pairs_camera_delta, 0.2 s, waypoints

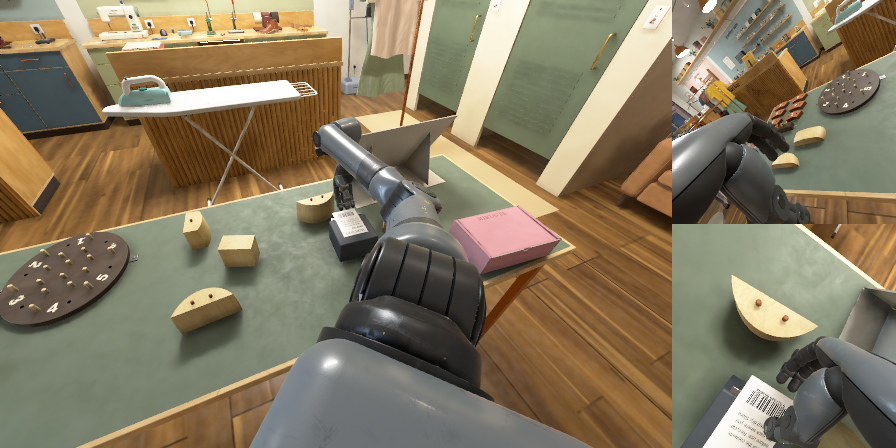R 30 -61 845, 19 98 -1, -18 5 98, 42, tips 17 18 124, 26 76 125, 6 76 124, -15 77 121. L -531 287 199, -17 64 75, 80 54 -27, 67, tips 17 -5 123, 27 -89 125, 6 -88 124, -16 -89 121. Base. Head -66 43. Camera 629, 0 -73 -68

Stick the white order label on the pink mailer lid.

R: position x=+1 y=+12 z=+7 rotation rx=-0.9 ry=+0.2 rz=-0.1 grip=-1 thumb thumb_x=+0 thumb_y=+0 thumb_z=+0 index index_x=+0 index_y=+1 index_z=+0 middle middle_x=+0 middle_y=+0 middle_z=+0 ring ring_x=+0 ring_y=+0 ring_z=+0 | L: position x=+0 y=+0 z=+0 grip=-1 thumb thumb_x=+0 thumb_y=+1 thumb_z=+0 index index_x=+0 index_y=+0 index_z=+0 middle middle_x=+0 middle_y=+0 middle_z=+0 ring ring_x=+0 ring_y=+0 ring_z=+0
